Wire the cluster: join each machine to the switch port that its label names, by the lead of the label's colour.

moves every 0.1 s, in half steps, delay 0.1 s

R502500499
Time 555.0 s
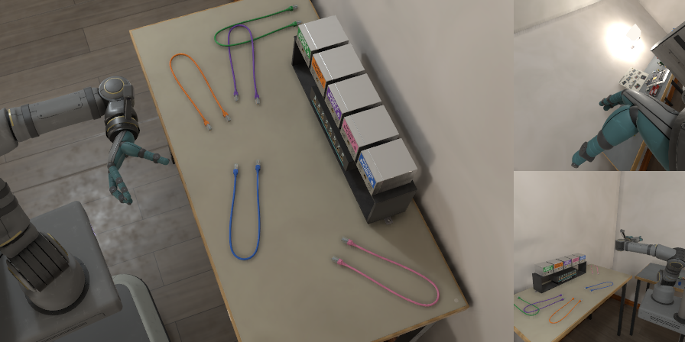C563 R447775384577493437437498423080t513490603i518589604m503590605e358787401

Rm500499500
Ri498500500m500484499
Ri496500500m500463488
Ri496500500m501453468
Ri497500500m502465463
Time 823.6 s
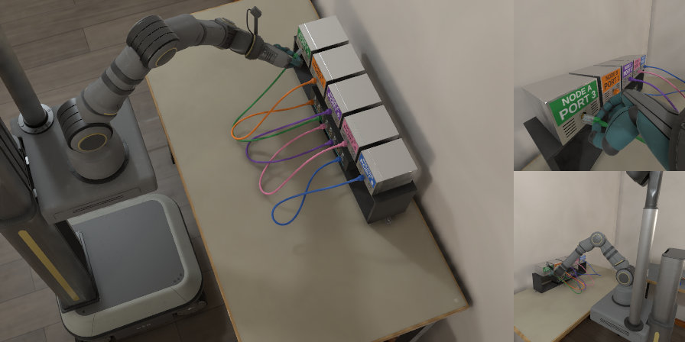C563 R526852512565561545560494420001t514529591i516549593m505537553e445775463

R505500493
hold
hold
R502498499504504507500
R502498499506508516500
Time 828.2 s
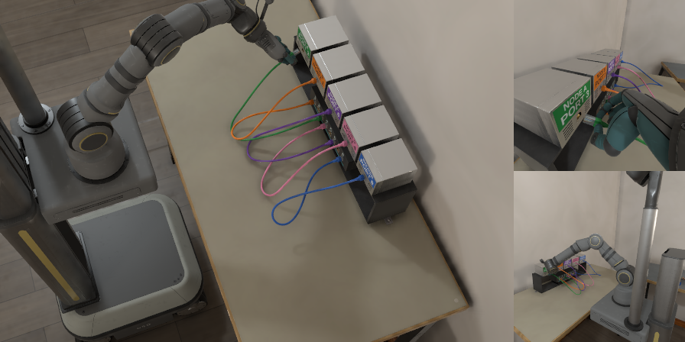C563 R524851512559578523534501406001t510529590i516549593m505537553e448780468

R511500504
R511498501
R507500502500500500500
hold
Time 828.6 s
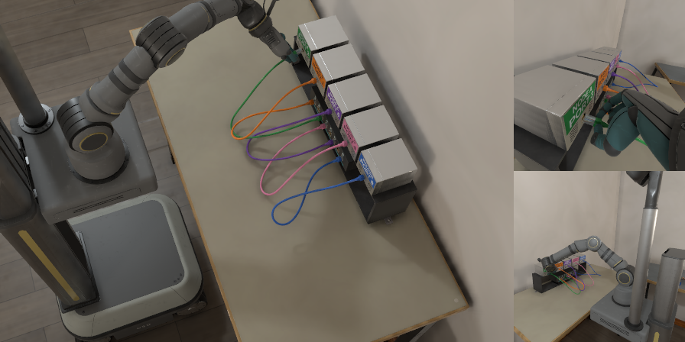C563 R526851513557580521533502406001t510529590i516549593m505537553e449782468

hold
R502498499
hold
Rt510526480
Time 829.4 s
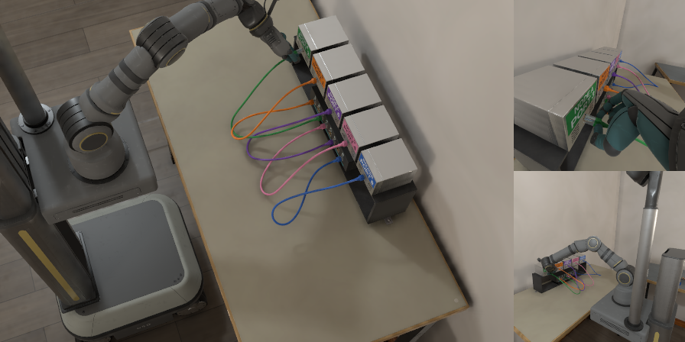C563 R526851513557580521533502406001t510529590i516549593m505537553e449782468

R502506496
R502506496
R503506495
hold
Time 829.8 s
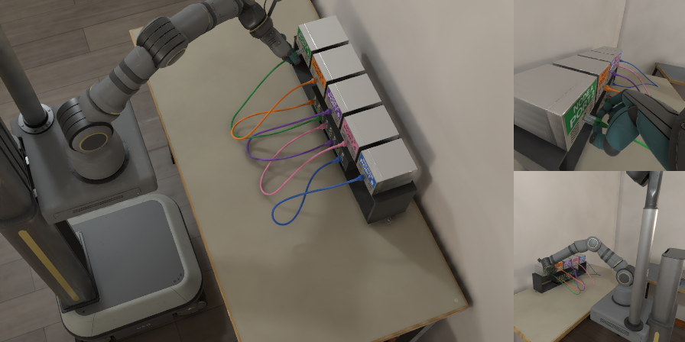C563 R526852513557580521533501406002t513529591i516549593m505537553e449782468

R506502495
R505500493
R506500492
Rt508527479i507474473
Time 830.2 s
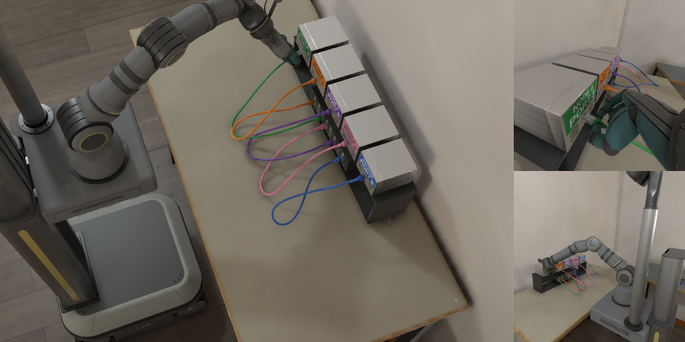C563 R526852512557580521533502406002t513528591i516548593m505537553e449782468

hold
hold
R505500493497506503500
R503498495494510508500
R503498495492512512500
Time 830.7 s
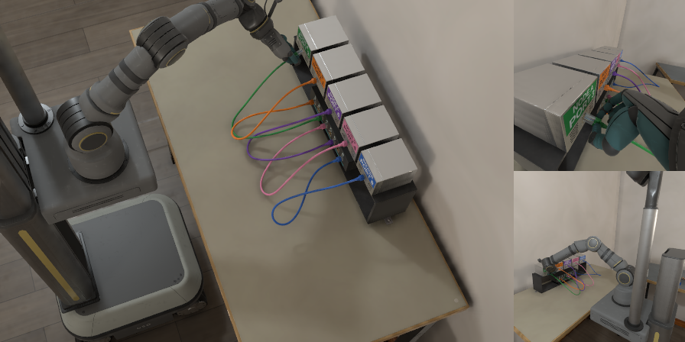C563 R526852512556580520532501405002t513528591i516548593m505537553e449783469

R503496495490512516500
R503498495490512516500
R503498495490514519500
R503496495493514517500
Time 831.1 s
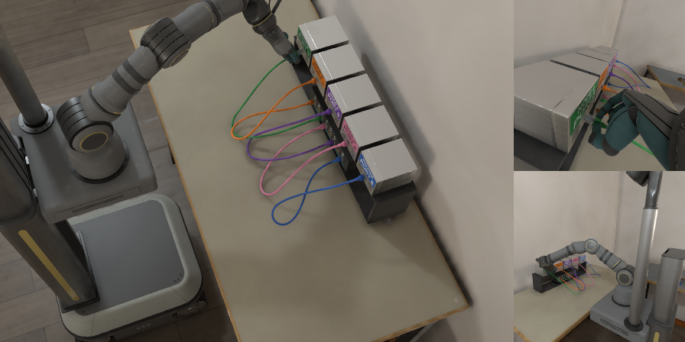C563 R526851513550586512526498404002t513528591i516548593m505537553e451788472

R503496495493512514500
R502498493497512505500
R502498493500512500500
R502496493502512496500
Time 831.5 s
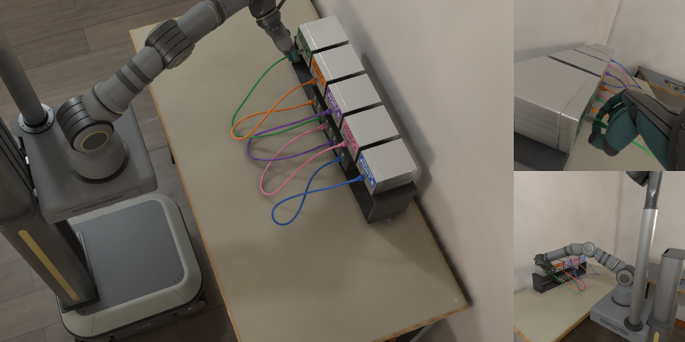C563 R526851513545589506520497402002t513528591i516548593m505537553e452792474

R502496493502510496500
R503496495503508495500
R503494495502508493500
hold
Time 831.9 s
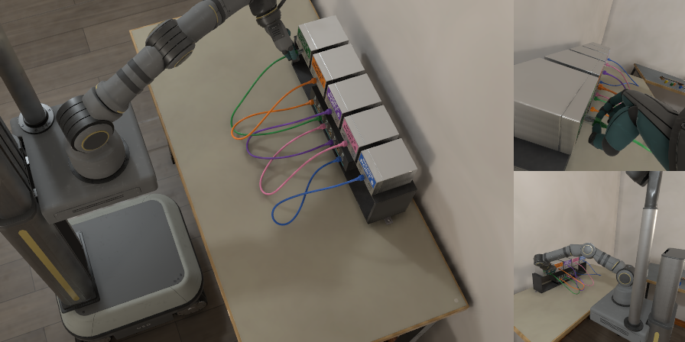C563 R526851513547588505516498401002t512528591i516548593m505537553e451793475

R506494495502506496500
hold
hold
R505494493
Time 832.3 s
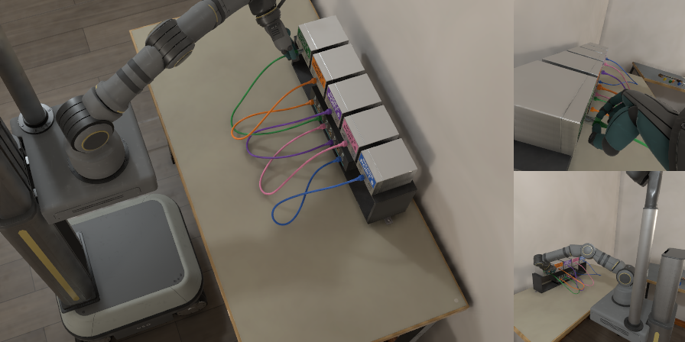C563 R526851513549587505513498401002t513528591i516548593m505537553e451793475

hold
hold
R506496495500498494500
R509496495502494490500
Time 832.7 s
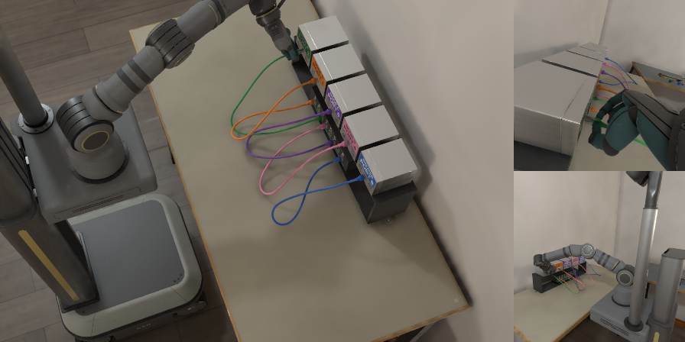C563 R526851513549587505513498401002t512528591i516548593m505537553e451793475

R512496495505492488500
R513496497506494489500
R516494500505496490500
R516498500
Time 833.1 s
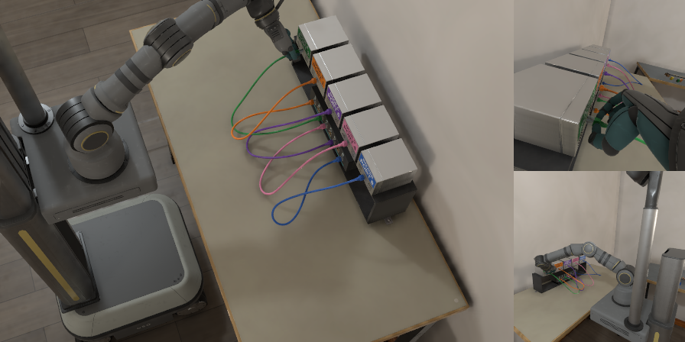C563 R527850513554584509518499402002t513528591i515548592m505537553e451790474

R518498500502500496500
R523498501
R521498500
R520498501
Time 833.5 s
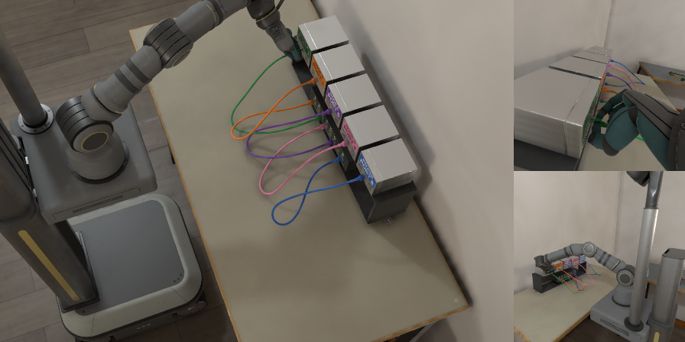C563 R529850514556582510518500402002t513528591i515548592m505537553e451791474

Rt506527478i507473475
hold
hold
R516500500
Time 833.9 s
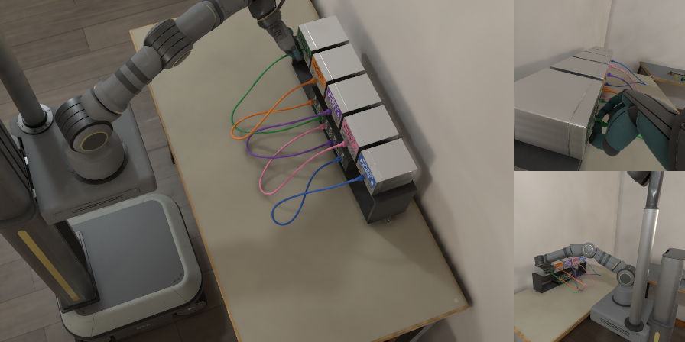C563 R529850514556582510518500402002t512529590i515549593m505537553e451792475

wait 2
R510500496
R506500495
R502500493
R498500491
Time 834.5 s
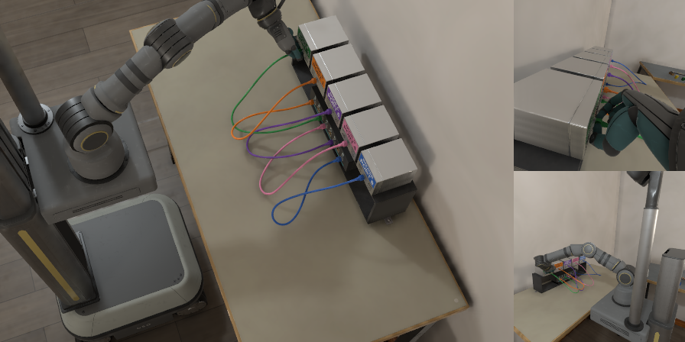C563 R529850514556582510518500402002t512529590i515549593m505537553e451791474

hold
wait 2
R502500493t505522485i505478482
R506500492t502509496i502491495
Rt500499500i500501500
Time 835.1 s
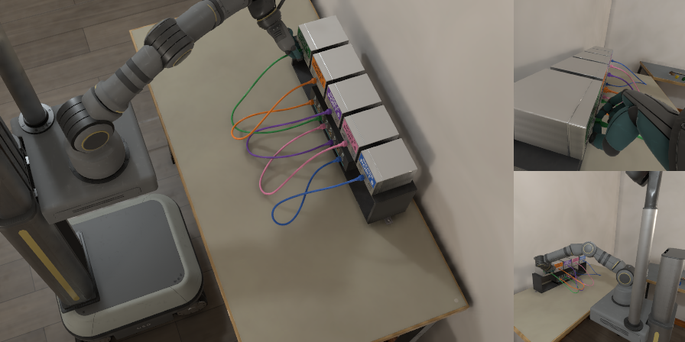C563 R529850514556582510518500402002t512528591i516548593m505537553e451791474

R508498493i499502500
R503490495t500499500i499503500
R496482493t501498500i499504500
R484464488t501496500i499506500m500500501
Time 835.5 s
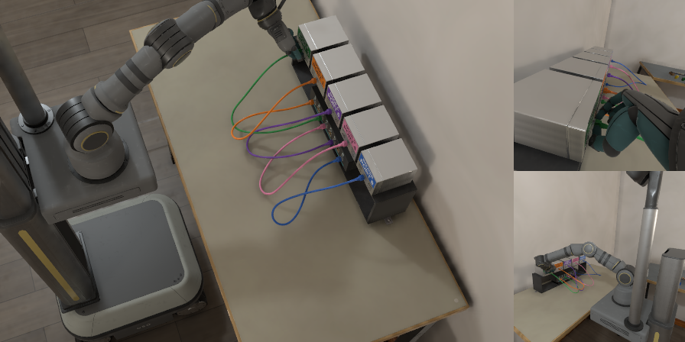C563 R529849514556582510518500402005t511525591i516550593m505537553e451790474

R470446484t502494499i499506499m500499505
R454432482t502497499m500499506
R447430480t502500499m500499506
R460450485m500500505
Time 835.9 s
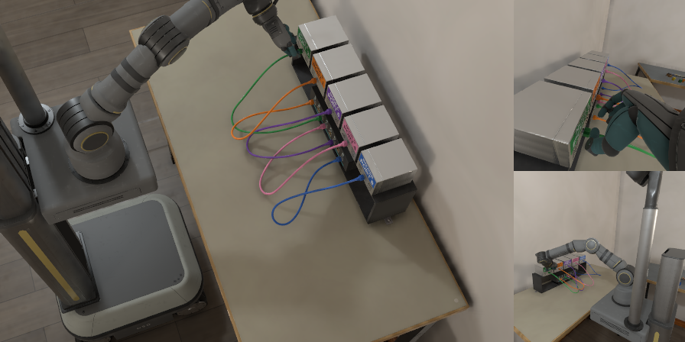C563 R524840511556582510518500402013t513520590i515556592m505536558e447780469

Rt501502500
hold
hold
R484484490t499497500i499503500
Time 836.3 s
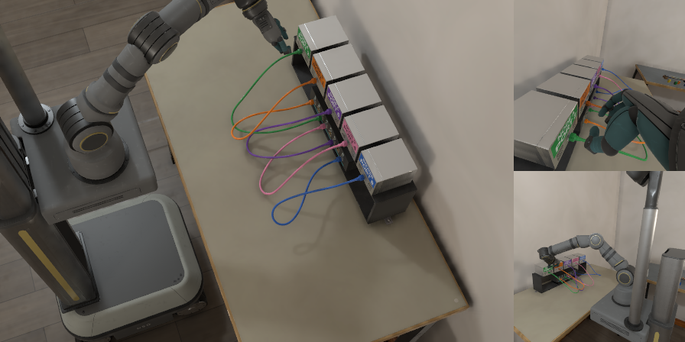C563 R520836510556582510518500402011t514522590i515556592m505536562e445777468

R463468485t499491501i499509500
R436444473t498486502i498513501
R420432469
R410422465
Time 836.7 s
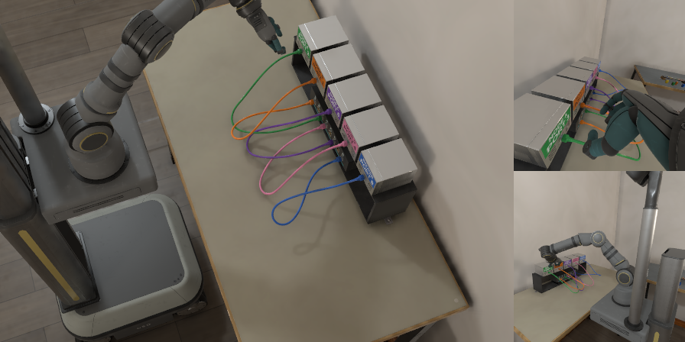C563 R513830507556582510518500402027t513512592i513567592m505536562e438769463

R409424466t500498500
R420434469i500501500
R436448476
R463468485
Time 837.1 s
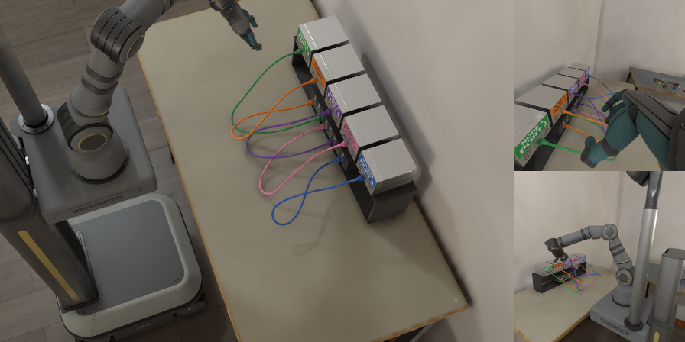C563 R497817501557582511518500402032t513508592i512570593m505536562e425760455

hold
R497496497
hold
hold
